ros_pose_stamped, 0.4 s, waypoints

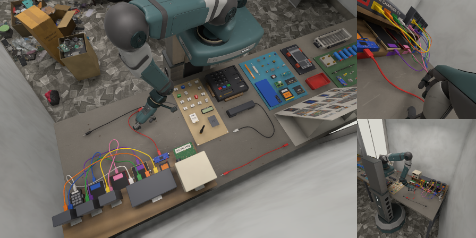R 184 -359 846, 7 -15 -99, 24 -96 16, 29, tips 16 16 107, 16 77 107, 7 43 74. Base. Camera 520 -355 1690, -33 18 -93, 40 92 3
pose: {position: {x: 0.1844, y: -0.3591, z: 0.8464}, orientation: {x: 0.989, y: 0.126, z: 0.028, w: 0.078}}
gripper: {position: 0.0288}
thumb: {thumb_x: 0.0160, thumb_y: 0.0164, thumb_z: 0.1069}
index: {index_x: 0.0160, index_y: 0.0774, index_z: 0.1075}
middle: {middle_x: 0.0065, middle_y: 0.0432, middle_z: 0.0740}
base: {forward: 0.0000, left: 0.0000, turn_left: 0.000}

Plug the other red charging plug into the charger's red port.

pose: {position: {x: 0.1191, y: -0.3654, z: 0.8399}, orientation: {x: 0.973, y: 0.190, z: -0.098, w: 0.089}}
thumb: {thumb_x: 0.0161, thumb_y: 0.0165, thumb_z: 0.1070}
index: {index_x: 0.0157, index_y: 0.0779, index_z: 0.1079}
middle: {middle_x: 0.0065, middle_y: 0.0432, middle_z: 0.0741}
